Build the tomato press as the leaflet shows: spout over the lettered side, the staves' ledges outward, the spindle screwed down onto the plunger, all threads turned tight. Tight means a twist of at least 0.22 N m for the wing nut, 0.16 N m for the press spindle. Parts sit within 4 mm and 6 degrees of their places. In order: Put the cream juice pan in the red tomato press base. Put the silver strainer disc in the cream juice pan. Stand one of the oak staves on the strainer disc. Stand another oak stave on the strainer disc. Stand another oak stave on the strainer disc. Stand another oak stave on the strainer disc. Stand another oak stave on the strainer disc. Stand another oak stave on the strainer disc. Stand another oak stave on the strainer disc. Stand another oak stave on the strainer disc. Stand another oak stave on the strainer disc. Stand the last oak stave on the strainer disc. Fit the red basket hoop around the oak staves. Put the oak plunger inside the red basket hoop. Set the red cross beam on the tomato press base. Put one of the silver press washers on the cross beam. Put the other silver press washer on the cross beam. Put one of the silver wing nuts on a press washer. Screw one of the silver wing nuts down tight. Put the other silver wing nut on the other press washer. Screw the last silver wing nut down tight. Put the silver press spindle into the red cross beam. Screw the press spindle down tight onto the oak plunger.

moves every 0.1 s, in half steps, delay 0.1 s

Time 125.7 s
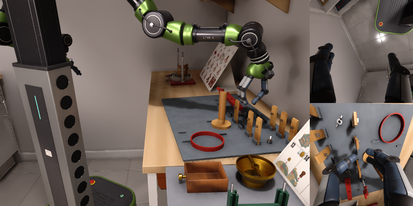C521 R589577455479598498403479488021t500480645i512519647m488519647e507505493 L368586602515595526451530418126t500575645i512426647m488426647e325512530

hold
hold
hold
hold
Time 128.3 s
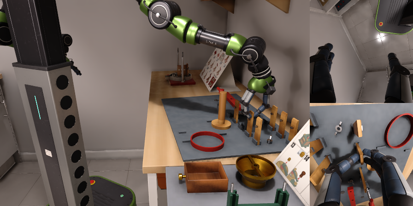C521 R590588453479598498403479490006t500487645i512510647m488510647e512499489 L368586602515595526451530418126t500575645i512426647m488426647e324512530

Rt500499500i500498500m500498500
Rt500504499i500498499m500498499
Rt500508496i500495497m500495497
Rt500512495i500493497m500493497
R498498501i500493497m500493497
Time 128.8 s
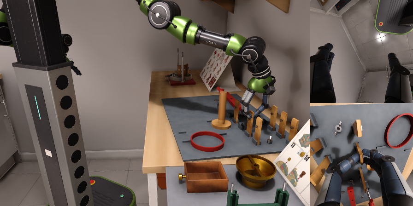C521 R589588453479598498403479490004t500488645i512509646m488509646e512499489 L368586602515595526451530418126t500575645i512426647m488426647e324512530

R498494501i500492497m500492497
R498486501t500509496
R500468504
R505448513
R513430527
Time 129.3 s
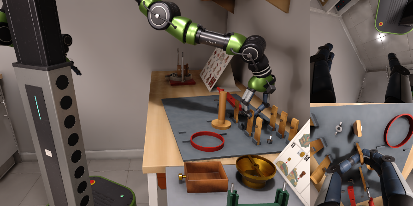C521 R590585453479598498403479490003t500489645i512509646m488509646e510501491 L368586602515595526451530418126t500575645i512426647m488426647e324512530

R524416546
R527418554
R526432552
R517456536
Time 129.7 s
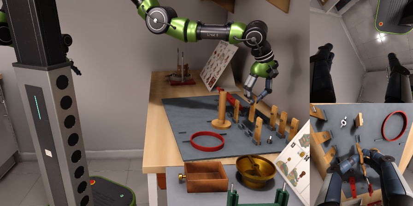C521 R594572460480598498403480490003t500489645i512509646m488509646e510503495 L368586602515595526451530418126t500575645i512426647m488426647e324512530

R508476520
hold
hold
hold
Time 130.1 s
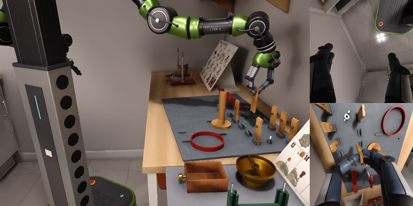C521 R596568464479598498403479490003t500489645i512509646m488509646e511503496 L368586602515595526451530418126t500575645i512426647m488426647e324512530

hold
B500500504
B500500514
B501501528
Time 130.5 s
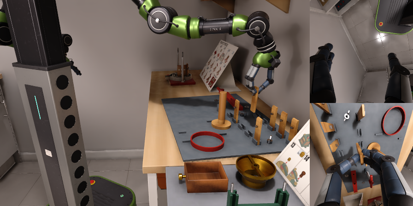C521 R596568465479598498403479489003t500489645i512509646m488509646e511503498 L367586602515595526452530418126t500575645i512426647m488426647e325512528

B502501542
R497498503498500501500 B502502555
B502502565
B503502571
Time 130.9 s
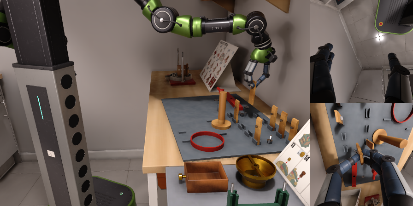C521 R603568494480598495405479476003t500489645i512509646m488509646e515503518 L358586599511595528463530412126t500575645i512426647m488426647e326512519

R498496501 B503502574
B503502574
B503502571
B502502564
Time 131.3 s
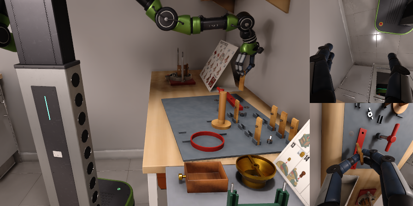C521 R607568542481598490412479457003t500489645i512509646m488509646e515503547 L345586592505595529483530406126t500575645i512426647m488426647e330512507

B502502554
B501501542
B501500528
B500500513
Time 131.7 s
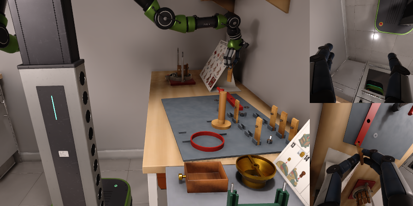C521 R603568573483598488419479445003t500489645i512509646m488509646e513503561 L337586586501595530496530405126t500575645i512426647m488426647e333512501

hold
hold
hold
hold
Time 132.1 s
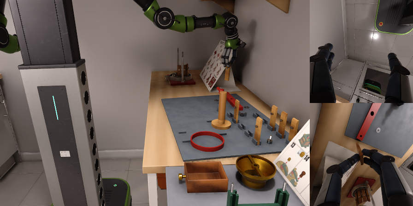C521 R603568577483598487420479443003t500489645i512509646m488509646e512503564 L336586585500595530498530405126t500575645i512426647m488426647e334512500

hold
hold
hold
hold
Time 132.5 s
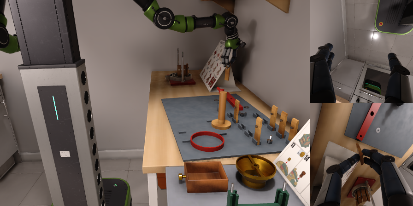C521 R602568577483598487420479443003t500489645i512509646m488509646e512503564 L336586585500595530498530405126t500575645i512426647m488426647e334512500

R496486512500498500500
R493474531497492499500
R485462563491478499500
R474460589483462501500
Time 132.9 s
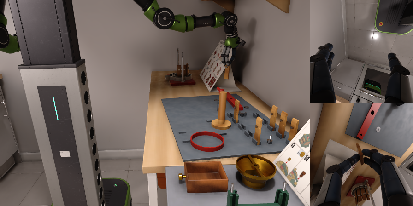C521 R602565582484598485423478440003t500489645i512509646m488509646e512503566 L336586585500595530498530405126t500575645i512426647m488426647e334512500

R461466609477440501500
R453476615470424502500
R447486616470416502500
R445490612470412502500
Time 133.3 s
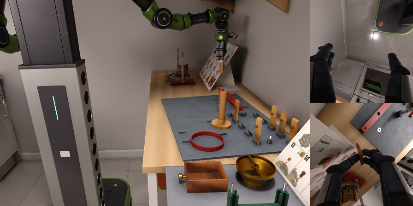C521 R595560600493593465452466419003t500489645i512509646m488509646e508504577 L336586585500595530498530405126t500575645i512426647m488426647e334512500

R445494606473410503500
R444496604473410503500
R445498601476410504500
R443498602476408506500
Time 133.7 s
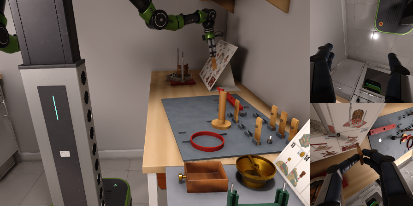C521 R586559619515586452499452413003t500489645i512509646m488509646e502505588 L336586585500595530498530405126t500575645i512426647m488426647e334512500

R443500597478408505500
R443502597479408507500
R444502595482408508500
R444502595482408510500
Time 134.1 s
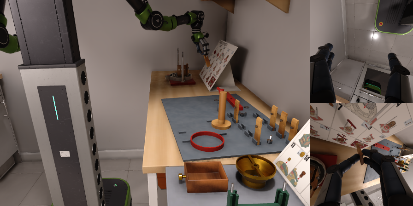C521 R579560634536582455540443429003t500489645i512509646m488509646e497506593 L336586585500595530498530405126t500575645i512426647m488426647e334512500

R445502592485408511500
R445504592485408511500
R447504591486408512500
R446506590486408514500
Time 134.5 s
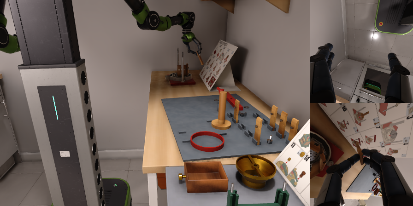C521 R570561651552581472574441467003t500489645i512509646m488509646e492506600 L336586585500595530498530405126t500575645i512426647m488426647e334512500

R446506588488408518500
R448508587489408520500
R449510584487408521500
R450516577487412521500
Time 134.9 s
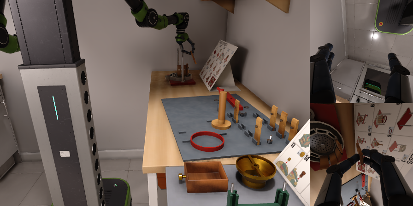C521 R561562667553585495584449517003t500489645i512509646m488509646e490502606 L336586585500595530498530405126t500575645i512426647m488426647e334512500

R450528556490422522500
R454542526492434518500
R458554492495456513500
R461556469497474508500t500508497i500492496m500491496
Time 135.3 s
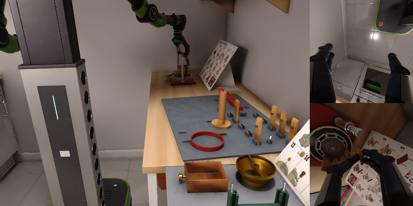C521 R553570676540591512571461558003t500489645i512509646m488509646e490497612 L336586585500595530498530405126t500575645i512426647m488426647e334512500

R467546462
R474530470
R484514483
hold
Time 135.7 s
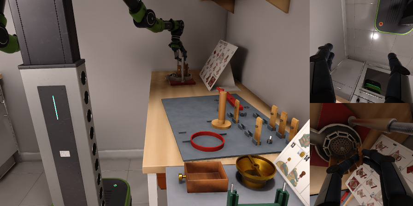C521 R548576671538592513569462562003t500488645i512509646m488509646e487503608 L336586585500595530498530405126t500575645i512426647m488426647e334512500

hold
hold
hold
hold
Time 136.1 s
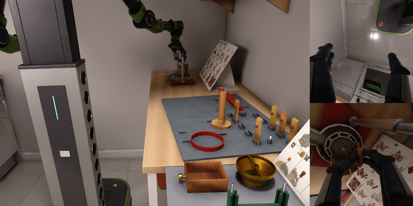C521 R548577671538592513569463562003t500488645i512509646m488509646e486504608 L336586585500595530498530405126t500575645i512426647m488426647e334512500

hold
hold
R498498494
hold
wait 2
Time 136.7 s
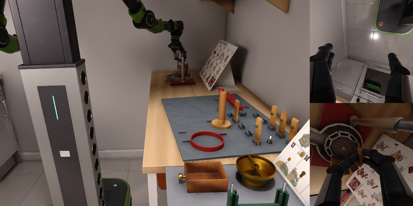C521 R548577671538592513569463562003t500488645i512509646m488509646e486504607 L336586585500595530498530405126t500575645i512426647m488426647e334512500

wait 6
R497496499 L497502499
Re497512499 L497510499e500510500
Re497522497 L497518499e500520500
Re497528497 L498522496e500524500
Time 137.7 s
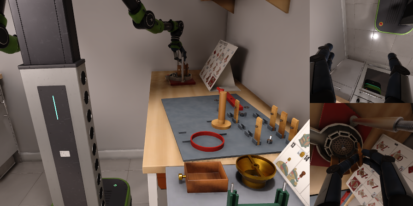C521 R548577671538592513569462562003t500488645i512509646m488509646e486506607 L336588585500595530498530405126t500575645i512426647m488426647e334513500

L499518498e500520500
hold
Rt500509496i500493498m500492497
hold
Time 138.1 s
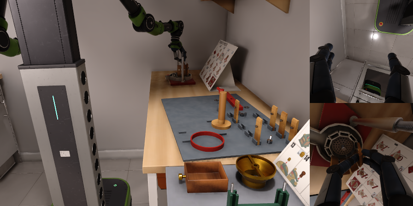C521 R548576671538592513569462562003t500488645i512509646m488509646e486509607 L336590585500595530498530405126t500575645i512426647m488426647e334516500

L497500497
hold
hold
R503504497495502504500
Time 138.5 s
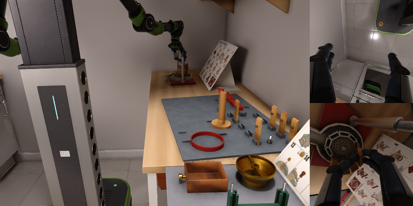C521 R548576671538592513569463562003t500488645i512509646m488509646e486509607 L336590585500595530498530405126t500575645i512426647m488426647e334516500

R507508495490504508500
R507508495
R503506497495502504500
hold
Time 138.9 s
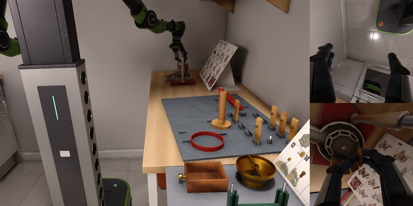C521 R549578670534593508572468562003t500488645i512509646m488509646e489504610 L336590585500595530498530405126t500575645i512426647m488426647e334516500

R497500497
R494500496
R494502496
hold
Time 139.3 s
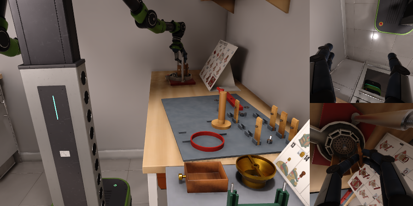C521 R548579670534594508572468562003t500488645i512509646m488509646e489504610 L336590585500595530498530405126t500575645i512426647m488426647e334516500

R495502498
hold
R493500499
R494500502
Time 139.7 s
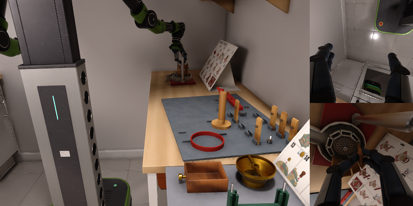C521 R548580670534594508572468562003t500488645i512509646m488509646e489504610 L336590585500595530498530405126t500575645i512426647m488426647e334516500

R495500504
R504500505503500503500
R510502502504498505500
hold
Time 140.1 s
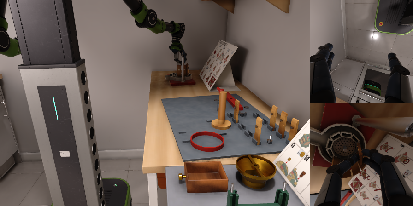C521 R548580671534594509572468562003t500488645i512509646m488509646e489503611 L336590585500595530498530405126t500575645i512426647m488426647e334516500

R504500498
hold
hold
hold
hold
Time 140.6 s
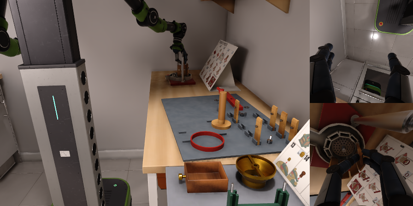C521 R549580671532594510572469562003t500488645i512509646m488509646e491501611 L336590585500595530498530405126t500575645i512426647m488426647e334516500

hold
R497498499
R498498501
hold
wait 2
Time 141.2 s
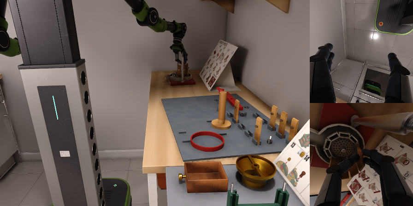C521 R549580672532594510572469562003t500488645i512509646m488509646e491501612 L336590585500595530498530405126t500575645i512426647m488426647e334516500

R509502496509498505500
R519506494513498510500
R523512493515496511500
R519514494513498510500
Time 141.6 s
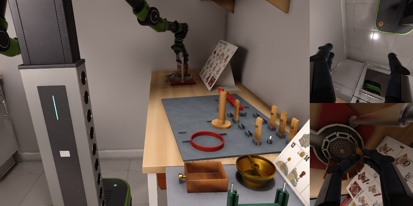C521 R552582671528595516573468561003t500489645i512509647m488509646e494500611 L336590585500595530498530405126t500575645i512426647m488426647e334516500

R511514495i500491496
R506508498
hold
R497500499 L497500499
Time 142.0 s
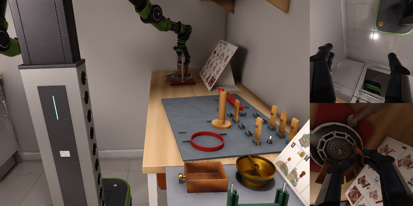C521 R553584671525595519573468560003t500489644i512509647m488509647e496497611 L336590585500595530498530405126t500575645i512426647m488426647e334516500

hold
hold
Rt500506498i500493497m500493497
Rt500502499i500498499m500498499
Rt500499500i500501500m500501500
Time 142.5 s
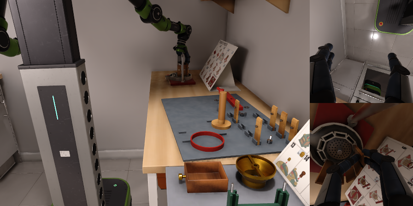C521 R553584671526595519573468560003t500489644i512509647m488509647e497497611 L336590585500595530498530405126t500575645i512426647m488426647e334516500

Rt500498500i500502500m500502500
Rt500497500i500503500m500503500
Rt500496500i500504500m500504500
Rt500493501i500507500m500507500
